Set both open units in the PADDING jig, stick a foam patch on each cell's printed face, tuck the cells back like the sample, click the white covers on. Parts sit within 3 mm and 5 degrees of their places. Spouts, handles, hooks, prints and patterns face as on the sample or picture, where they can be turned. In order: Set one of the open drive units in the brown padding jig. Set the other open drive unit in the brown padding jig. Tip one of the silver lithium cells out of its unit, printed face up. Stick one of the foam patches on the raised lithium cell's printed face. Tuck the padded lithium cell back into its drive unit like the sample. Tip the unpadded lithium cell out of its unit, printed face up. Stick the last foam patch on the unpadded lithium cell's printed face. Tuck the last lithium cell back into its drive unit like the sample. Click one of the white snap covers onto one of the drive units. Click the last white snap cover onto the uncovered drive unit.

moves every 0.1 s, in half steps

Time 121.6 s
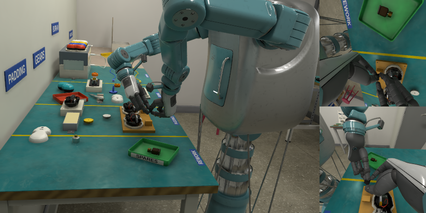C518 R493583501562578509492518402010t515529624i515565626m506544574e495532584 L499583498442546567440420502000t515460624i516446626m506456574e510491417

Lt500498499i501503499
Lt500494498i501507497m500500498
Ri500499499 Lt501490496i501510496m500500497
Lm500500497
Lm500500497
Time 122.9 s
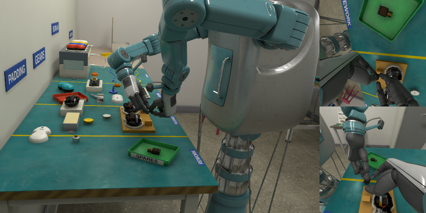C518 R493583501562578509492518402010t515529624i515565625m506544574e495532584 L499583498442546567440420502000t515458624i516447625m506456565e510491417

R498502499 Lt502491497m500499498
R496504499i500500501
R494504498500502500500
R491500502496504501500
R488498505489508503500 L502500501
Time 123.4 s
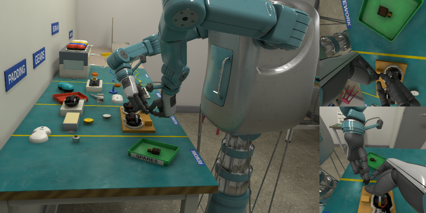C518 R492583501562578507491517402009t515529624i515563626m506544574e495532584 L498583498442546567440420502000t516459624i516447625m506455564e510491417

R488496511480514503500 L502500501505496497500
R491492516474520503500i500501499 L500502500507492496500
R494494519470522502500 L502502501512488495500
R499496518470520502500 L502500501514486494500
R502496515473520498500 L504502501517484491500
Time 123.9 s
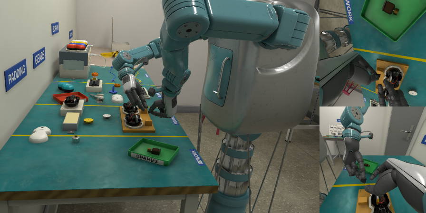C518 R490582504559578480475494403010t515529624i515565625m506544574e504536597 L499584498438543566437423491000t516458624i516447625m506455564e511498411

R502496513476518497500 L503502503520482489500
R501496511478516498500 L502504501522478490500
R502496509480516496500 L502502501524478490500
R502496509480516496500 L504502501524478488500
R504498507480516496500 L503502503524478488500
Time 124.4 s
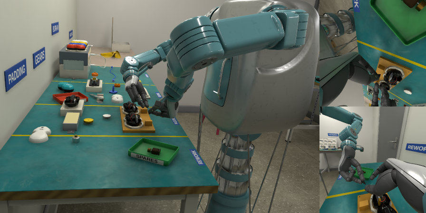C518 R490580506556570456459476412010t515529624i515565625m506544574e514540605 L499584498430537561434434464000t516458624i516447625m506455564e519514400

R505500506481516494500 L501502502522478490500
R507502504481518494500 L502502501522478490500
R509502505480520496500 L504502501522480490500
R511502505480522498500 L503502503519482491500
R511504503477524499500e550524515 L501500502516484494500
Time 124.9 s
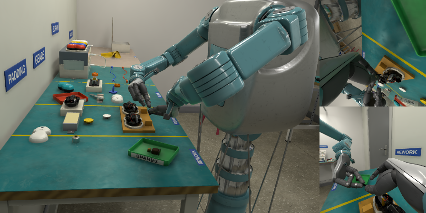C518 R492580506548559435444463426010t515529624i515565625m506544574e524546609 L500584499422533554438449441000t516458624i516447625m506455564e530529394

R512506502477524499500 L502502501512486493500
R510508501483518501500 L502502501510492495500
R508506500489512501500 L500500500507494498500
hold
R502500499
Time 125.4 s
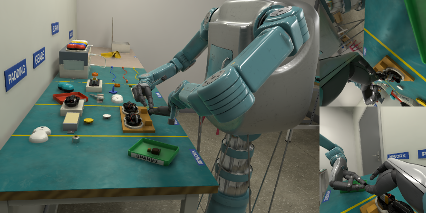C518 R494581506538549421435454440010t515529624i515565625m506544574e534551611 L500584498419531550441456432000t516458624i516447625m506455564e535535392

hold
hold
hold
R501504498498498501500t500503500i500497500
R500506494498496501500t500504499i500498500m500500499
R501508490495494503500t500502500i500499500m500499500
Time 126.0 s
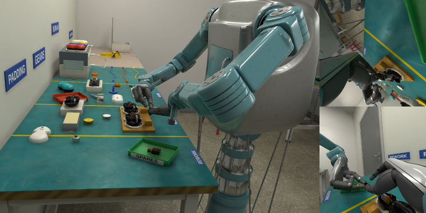C518 R494582506538548421436453440007t515531624i515563625m506544574e534552609 L500584498419531550441456432000t516458624i516447625m506455564e535535392

R502508488495494503500t500501500
R503508489t500504499i500496499m500500499
R503506490t500499500i500501500m499500500
R504504493t500503499i500497499m500500499
R504504495t500499501i500501501m500500501
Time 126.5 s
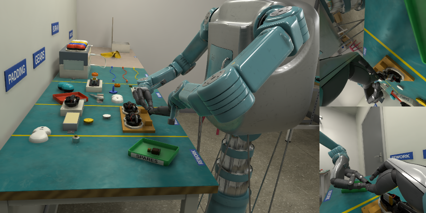C518 R495583503540547421438451439004t515534624i516561624m506543573e534555606 L500584498419531550441456432000t516458624i516447625m506455564e535535392

Rt500501500i500500501
Rt500504499i500496499m500500498
Rt500499500i500499500m500500501
Rm500500501
Rt500497501
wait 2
Rt500505500i500496500
Rt500506500
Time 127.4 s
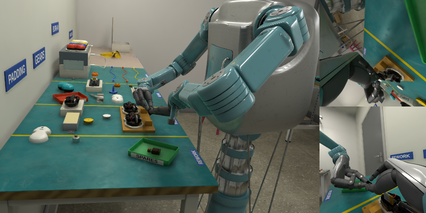C518 R495584503540547421438451439003t515534625i516560625m506543575e534555606 L500584498419531550441456432000t515459624i516447625m506455564e535535392

Rt500506500i501495500
Rt500506500i501495500
Rt500506499i500495500
Rt500507499i500494500
Ri501496499
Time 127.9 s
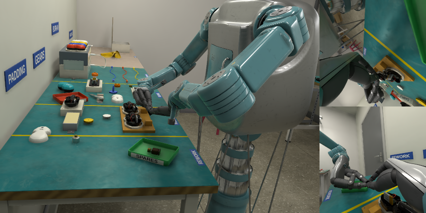C518 R495584503540547421438451439000t514540625i516554626m506543575e534555606 L500584498419531550441456432000t516459624i517448625m506455563e535535392

Rt501508498i501493498m500500498
Rt502511496i502490496m500500497
Rt502512496i502490496m500500497
Rt502512496i502490496m500500497
Rm500500497
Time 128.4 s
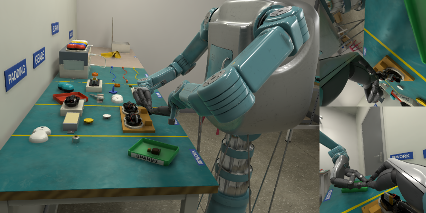C518 R495584503540547421438451439000t514541624i517552625m506544571e534555606 L500584498419531550441456432000t515459624i517448625m506455563e535535392

Rm500500497
Rm500500497
hold
Rm500500497
hold
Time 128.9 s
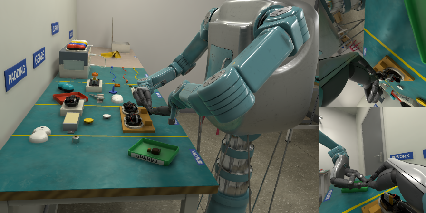C518 R495584503540547421438451439000t514541624i517552625m506544566e534555606 L500584498419531550441456432000t515459624i517448625m506455563e535535392

Rm500500497 Lt502493498i501506498m500500499
Lt500498499i500502499m500500499
Lt500501500i500499500m500500501
Rm500501498 Lt500501500i500498500m500500501
Lt500502500i500497500
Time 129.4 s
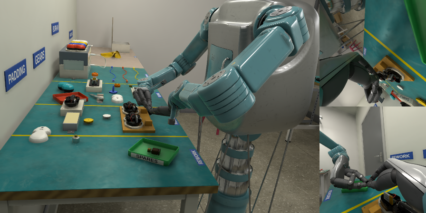C518 R495584503540547421438451439000t514541624i517553625m506544563e534555606 L500584498419531550441456432000t515459624i517447625m506455564e535535392

Lt500503500i499497500
Lt500507500i499492500m500501501
Lt500511501i498489501m500502504
Lt500512501m500501503
Lt499512501i499496500m500502505
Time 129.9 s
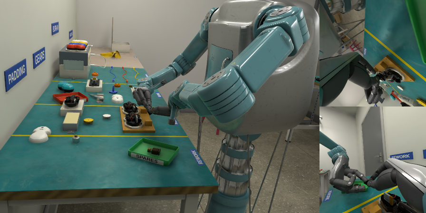C518 R495583503540547421438451439000t515543624i517554626m506545563e534555606 L500584499419531550441456432003t516465623i515437625m506456567e535535392

Lt499512501m500502504
Lt499511502i500501500m500502504
Lt499511502m500500502
Rt502508497 Lm500499502
Lt499510502
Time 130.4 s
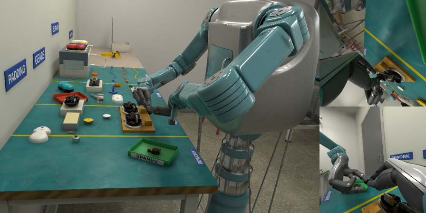C518 R495583502540547421438451439000t515544624i517555626m506545563e534555606 L500585499419532550441457432006t515468623i515437625m506458572e535535392

L499500498m500499502
L501500498t499510503
L501500496
L502502492m500499501
L503502490
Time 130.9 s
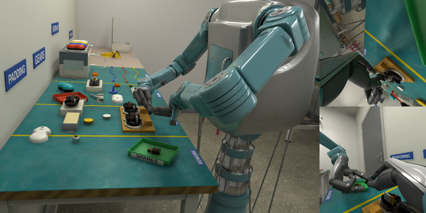C518 R495584503540547421438451439000t515543624i517554626m506545563e534555606 L501585498419531550441456432015t514477626i515438625m506457574e536536392

L509502492t501498500
L511502491t501493499
L512504487t501492498
L512502489
L511502491t500497499
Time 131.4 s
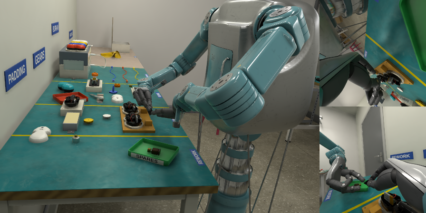C518 R495584503540547421438451439000t515543624i517554626m506545563e534555606 L503585495419531550441456432008t515470625i515438625m506456574e539536389

L506502493
hold
L500500500
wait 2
R498500501499494504500 Lt500506500i500494500
R496498505497488510500 Lt500511500i500488500
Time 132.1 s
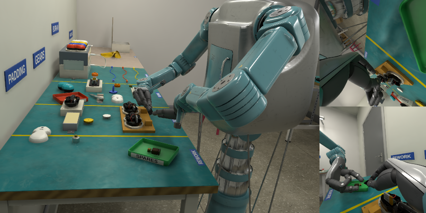C518 R495584503541548422441449438000t515543624i517554626m506545563e534555606 L504586495419531550441456432011t515472624i515435625m506456574e540536389

R490498512495478517500 Lt500511500
R487498517493468525500
R484496520491462529500 L499500502501498498500
R485496521490458533500 L497498503501496496500
R485496523490456534500 L494498507504490493500
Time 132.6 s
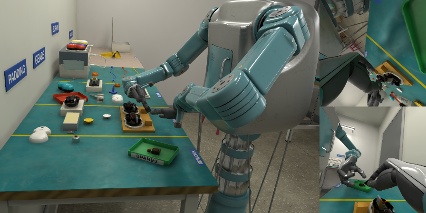C518 R492583508551554433477434429000t515543624i517554626m506545563e525556599 L504585495419533548442458430025t515481624i515426625m506456574e540536389

R485496523490454534500e440484457 L491496510505482489500
R485494523490454533500 L487496515509474484500
R485496523492456533500 L482492518510470480500
R487496521492456535500 L482492520510468480500
R487496521490456534500 L482492520511466478500
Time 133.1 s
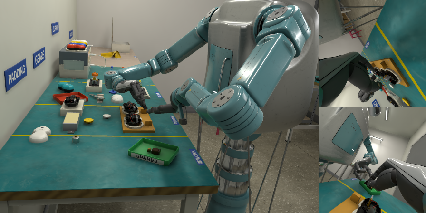C518 R488582515556566450527428436000t515543624i517554626m506545563e511551587 L500584499415543530456473415025t515481624i515426625m506456574e542545394

R488498519490454534500 L481494521513466479500
R490502518492454535500 L479492521513466479500
R493502517492456535500 L479494521511466478500
R495502517490456533500e468472474 L479498521511466478500
R495502517490456534500e465464483 L479502521511466478500
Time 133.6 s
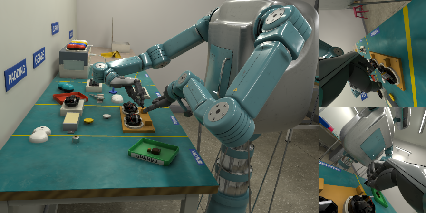C518 R486583520551578465570438464000t515543624i517554626m506545563e501545577 L494584503419558509481489402025t515481624i515426625m506456574e543555405

R492502519492456535500e469460491 L478504518511466478500
R494502519492456535500e473458498 L478506518513466479500
R495504517490456533500e477458501 L480510519512468481500
R495504517491460531500e479458506 L482508518509472484500
R495502515491464529500e482460511 L485506514506478485500
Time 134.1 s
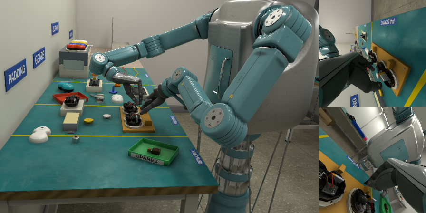C518 R484585525538589474591460497000t515543624i517554626m506545563e494534577 L489586507430571495507499400025t515481624i515426625m506456574e544563418

R497502511494474521500e488470511 L491504510505484489500
R498502508497484511500e493482504 L494504505504490495500
R499500504498492506500e498490501
hold
hold
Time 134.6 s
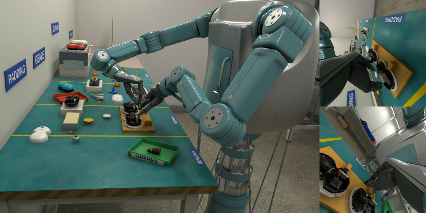C518 R483585527532592476595470511000t515543624i517554626m506545563e492529578 L488587508434575491515501401025t515481624i515426625m506456574e544564422

hold
R501500498
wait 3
L498504499
L494512498499500502500
L492518498501502504500
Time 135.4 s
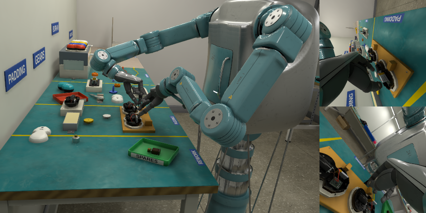C518 R483585527532592476595470511000t515543624i517554626m506545563e492529578 L488588508433574491515501401025t515481624i515426625m506456574e545564422

L492522498501502504500
L490520497
L490514497499500502500
L492508498
L496506499
